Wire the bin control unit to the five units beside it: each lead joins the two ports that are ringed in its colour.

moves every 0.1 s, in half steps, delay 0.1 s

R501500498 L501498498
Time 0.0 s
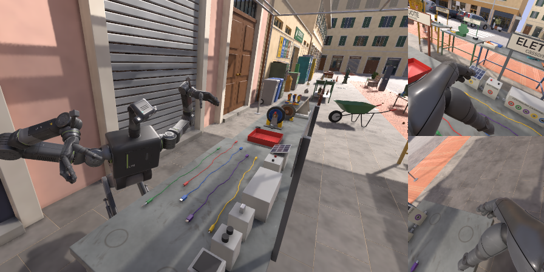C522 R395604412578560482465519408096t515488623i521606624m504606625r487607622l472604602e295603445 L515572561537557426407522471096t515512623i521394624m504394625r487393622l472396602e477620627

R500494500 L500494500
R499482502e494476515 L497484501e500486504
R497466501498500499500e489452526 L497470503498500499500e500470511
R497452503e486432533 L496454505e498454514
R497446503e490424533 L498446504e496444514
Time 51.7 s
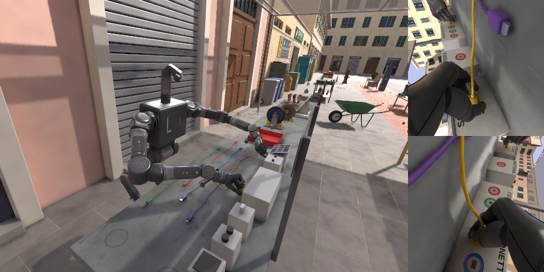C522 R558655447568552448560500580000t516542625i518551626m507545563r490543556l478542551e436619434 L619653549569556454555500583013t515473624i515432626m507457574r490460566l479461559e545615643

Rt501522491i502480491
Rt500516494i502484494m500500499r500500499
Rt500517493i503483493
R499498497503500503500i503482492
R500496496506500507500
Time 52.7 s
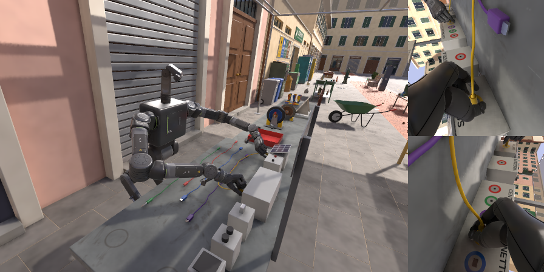C522 R558655446564559451560500580000t516542625i517552626m507545562r490543556l478541550e439614433 L619653549569556454555500583013t515473624i515432626m507457574r490460566l479461559e545615643

Rt500515494i502485494
Rt501518493i503482493
Rt501517493i503483493m500500501
Rt501516494r500500501l500500501
Rt500519493i503482493m500500502
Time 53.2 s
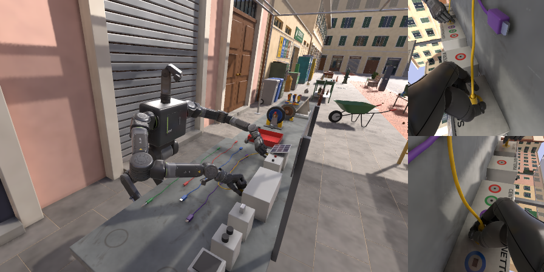C522 R558655446564560452560500580000t516541625i517551625m507545562r490543556l478541550e439614433 L619653549569556454555500583013t515473624i515432626m507457574r490460566l479461559e545615643

Rt500522492r500500502l501500502
R493500501t501524492i503482492l501500501
R480500511499496502500t501525491i502480491
R467502521501494503500t501523491i502480491r500500499l500500499
R458500526503494503500t501518493i502484493m500500499r500500498
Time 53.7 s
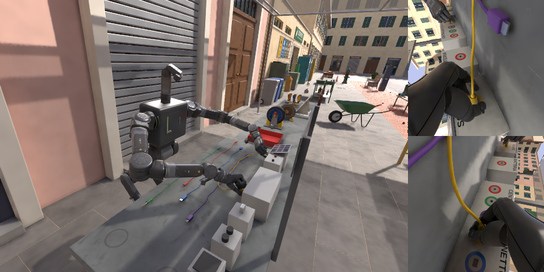C522 R556656447564560452559501581000t515542625i517551626m507545564r490543558l478541552e436614433 L619653549569556454555500583013t515473624i515432626m507457574r490460566l479461559e545615643

R458504528503494503500
R460506526503494503500t501516494
R463510525503494503500t501511496i496488495
R470514520503494503500t504510496i496489495
R478514515t504506498i498492497
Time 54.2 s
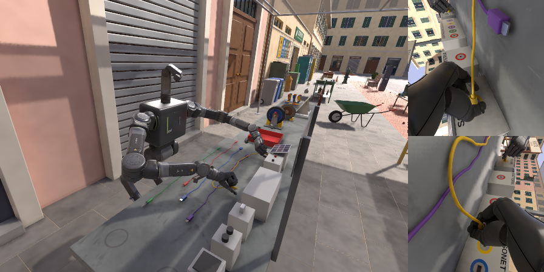C522 R547658454565563457555500584000t512544624i519551626m507545562r490543556l478541551e430614431 L619653549569556454555500583013t515473624i515432626m507457574r490460566l479461559e545615643

R488508508t503503500i505498500
R495500502500498500500t502501500i505500500
Rt502500500i503500500
Rt501499499i501501499
Rt501499499i502503500
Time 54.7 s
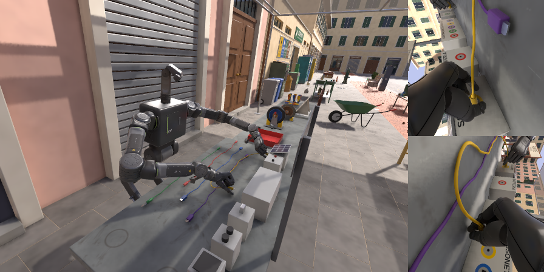C522 R545659455565564459553500585000t513541625i523550626m507545563r490543556l478541551e429614431 L619653549569556454555500583013t515473624i515432626m507457574r490460566l479461559e545615643

Rt501493499i499511500m500500502r500498504l501498502
Rt502487499i495520498m500499508r500499504l501498505
Rt501484500i491532497m500499509r500497504l501498505
Rt501488500i494520498m500499507r500499505
Ri497504501m500500504r500499505l500500502
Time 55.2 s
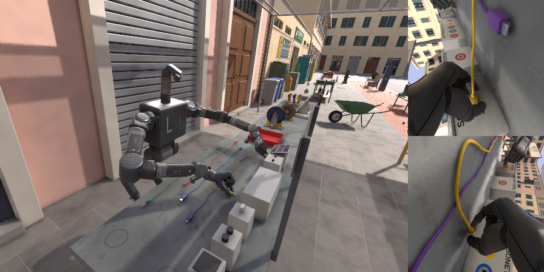C522 R545660455565564459553500585018t515527624i516574624m507544571r490540561l479539556e429614431 L619653549569556454555500583013t515473624i515432626m507457574r490460566l479461559e545615643

R497496501i500494502r500501503l500500502
R495490502502500501500r500500502
R489472504506500507500i500497500m500500501l500500502
R483456510508500512500r500500501
R476452516509500515500
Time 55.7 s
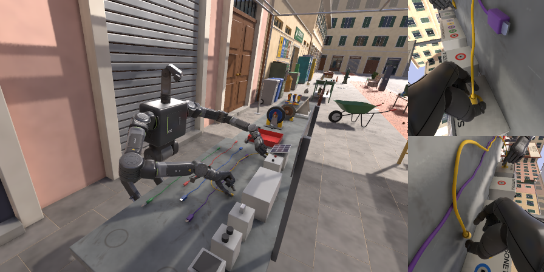C522 R544658456564566460553500585020t515523624i515572625m507544574r490540565l479539558e429613431 L619653549569556454555500583013t515473624i515432626m507457574r490460566l479461559e545615643

R476462516508500512500
R483478508
R493490501501500503500
R498498499
hold
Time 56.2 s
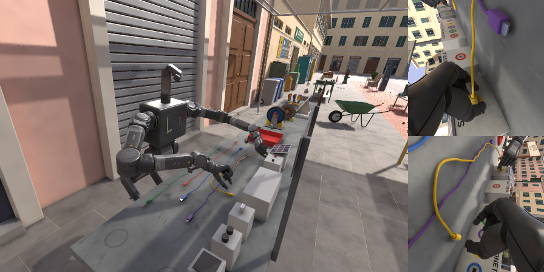C522 R540650458558572463553500585020t515523624i515571625m507544574r490540566l478539559e428607429 L619653549569556454555500583013t515473624i515432626m507457574r490460566l479461559e545615643

hold
hold
R499508493500488500500t500503500i500497500
R499518482500474500500t500504500
R501524477500468500500t500504500i500497500
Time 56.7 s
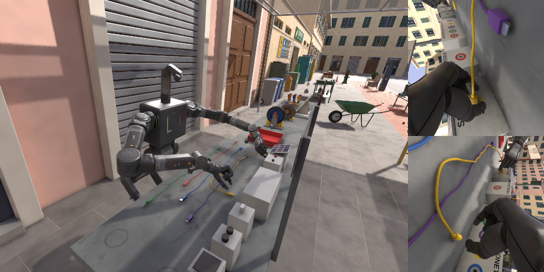C522 R540652458560573466549501587018t515524624i515570625m507544574r490540566l478539559e428607429 L619653549569556454555500583013t515473624i515432626m507457574r490460566l479461559e545615643

R502524479500468500500t500501500i499500500
R502526486500468500500t500506499i500494499m500500499r500500499l500500499
R500526489500470500500t500499500i500500501m499500500r499500500l500500501
R501522494500480500500t500506499i501494499m499500499r500500499l501500500e513518506
R502520496t500498501i500500501m500500501r500500501l501500501e509510504
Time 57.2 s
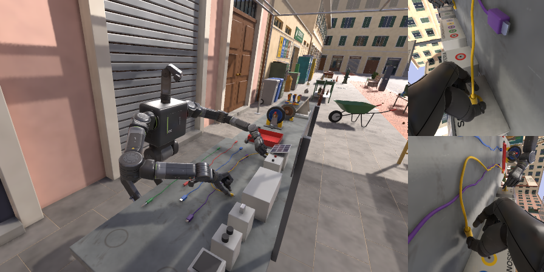C522 R541659454566573484523500597011t515529624i515566625m506544573r490540565l478539559e430612431 L619653549569556454555500583013t515473624i515432626m507457574r490460566l479461559e545615643

Rt500504500i500495499m501500500r501500500l501500500e506504502
Rt500497501i499502501m500500501r500500501
R498500499
Rt500501500i500499500
Rt500505500i501494500
hold
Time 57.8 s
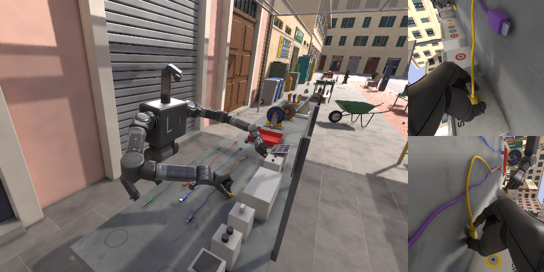C522 R542661454567573484522501597010t515529624i515565626m506543574r490540566l479539559e431613431 L619653549569556454555500583013t515473624i515432626m507457574r490460566l479461559e545615643

Rt500505500i501494500
Rt500505500i501493500
Ri501493500
Rt501504499i501494498
Rt501511496i502487495m500500497r500500497l500501498
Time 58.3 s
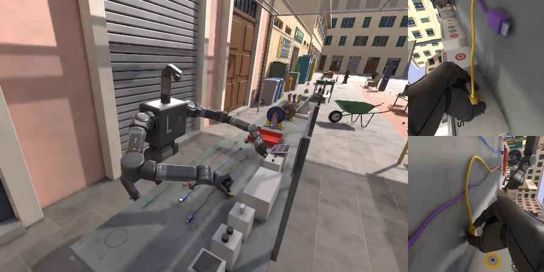C522 R542660454567573484522500597003t515534625i516560627m506543574r490540566l479539559e431613431 L619653549569556454555500583013t515473624i515432626m507457574r490460566l479461559e545615643

Rt502518493i503481492l500500497
Rt502519493i503481492m500500497r500500497
Rt502520493i504480492m500500497r500500497l501500498
Rt502519493m500500497r500500497l501501498
Rm500500497r500500497l501501498
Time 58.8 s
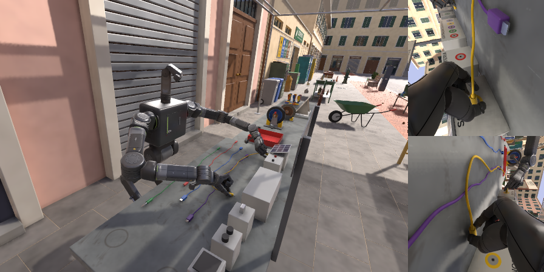C522 R542660454567573484522500597001t515535624i517558626m506544570r490540562l479539556e431613431 L619653549569556454555500583013t515473624i515432626m507457574r490460566l479461559e545615643

Rm500500497r500500497l500500498
hold
Rt504518493m500500497r500501497l500500498
R493478501499506502500
R495428502501518503500t505518493m500500497l500501498
